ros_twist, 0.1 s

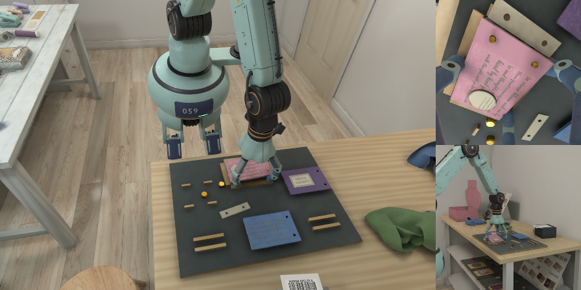R 423 111 35, 0 0 -100, 100 1 0, 97, tips 0 -65 146, 46 25 147, -45 26 147. Base. Camera 848 -93 615, -68 16 -72, 19 98 4

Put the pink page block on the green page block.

twist: {linear: {x: 0.001, y: -0.001, z: 0.020}, angular: {x: 0.00, y: 0.00, z: 0.00}}
gripper: {position: 0.082}
thumb: {thumb_x: 0.000, thumb_y: 0.000, thumb_z: 0.000}
index: {index_x: 0.000, index_y: 0.000, index_z: 0.000}
middle: {middle_x: 0.000, middle_y: 0.000, middle_z: 0.000}
cmd_vel: {linear: {x: 0.000, y: 0.000}, angular: {z: 0.00}}
